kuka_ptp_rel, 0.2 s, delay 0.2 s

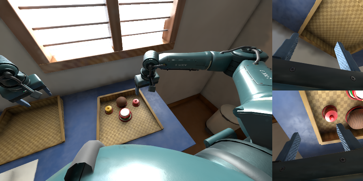R joints 85 53 -93 112 -104 80 -119, 458 -217 132, 17 0 -99, 1 100 0, 76. L joints 107 48 -113 98 -100 73 -100, 547 279 184, 31 15 -94, -47 88 -1, 76. Torso joints 367. Base. Camera 105 -30 537, 65 -26 -71, -37 -93 0

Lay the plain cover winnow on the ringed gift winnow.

R: PTP_REL {A1 -0.01, A2 -0.08, A3 -0.01, A4 -0.08, A5 0.01, A6 0.02, A7 -0.01}
L: PTP_REL {A1 -0.05, A2 -0.01, A3 0.00, A4 -0.10, A5 0.02, A6 -0.05, A7 -0.08}
SET_base({forward -6.3, left 14.2, turn_left -0.79})
